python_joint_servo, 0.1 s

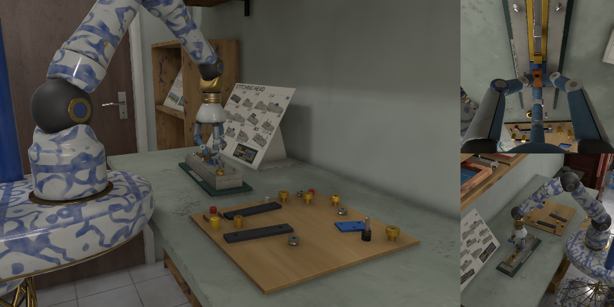R joints -32 32 -4 101 4 47 60, 468 231 87, -2 1 -100, 82 -57 -2, 13, tips 0 -15 146, 14 8 146, -10 6 145. Torso joints 588. Base. Camera 39 -784 351, 42 87 -24, 90 -44 -1
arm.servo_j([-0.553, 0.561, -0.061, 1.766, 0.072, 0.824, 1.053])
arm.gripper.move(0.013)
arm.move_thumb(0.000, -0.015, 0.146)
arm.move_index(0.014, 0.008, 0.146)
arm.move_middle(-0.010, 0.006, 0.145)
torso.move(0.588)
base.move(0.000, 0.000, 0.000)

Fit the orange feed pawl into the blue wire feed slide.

arm.servo_j([-0.535, 0.558, -0.050, 1.775, 0.089, 0.812, 1.031])
arm.gripper.move(0.000)
arm.move_thumb(0.001, -0.004, 0.140)
arm.move_index(0.004, -0.004, 0.139)
arm.move_middle(-0.005, 0.002, 0.142)
